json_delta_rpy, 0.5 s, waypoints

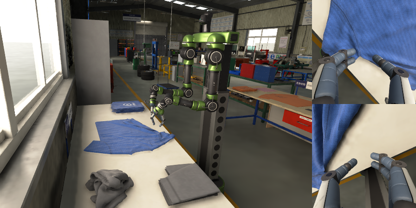R 436 -150 101, 0 0 -100, -41 -91 0, 31, tips 0 -25 145, 12 23 146, -12 24 147. L 466 97 103, 6 0 -100, 82 -58 5, 39, tips 0 29 145, 12 -28 146, -12 -28 146. Base. Camera 971 1612 746, -29 -91 -28, -95 30 3

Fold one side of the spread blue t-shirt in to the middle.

{"right": {"position": {"x": 179.6, "y": -89.2, "z": 4.5}, "rotation": {"roll": -0.5, "pitch": -0.1, "yaw": -27.5}, "thumb": {"thumb_x": 0.0, "thumb_y": -0.1, "thumb_z": 0.0}, "index": {"index_x": 0.0, "index_y": 0.6, "index_z": -0.1}, "middle": {"middle_x": 0.0, "middle_y": 0.1, "middle_z": -0.1}}, "left": {"position": {"x": -132.1, "y": 58.8, "z": -12.5}, "rotation": {"roll": 0.9, "pitch": -24.1, "yaw": -2.1}, "thumb": {"thumb_x": 0.0, "thumb_y": 0.1, "thumb_z": -0.1}, "index": {"index_x": 0.0, "index_y": -0.1, "index_z": -0.1}, "middle": {"middle_x": 0.0, "middle_y": -0.1, "middle_z": -0.1}}, "base": {"forward": -0.1, "left": 0.0, "turn_left": 0.0}}
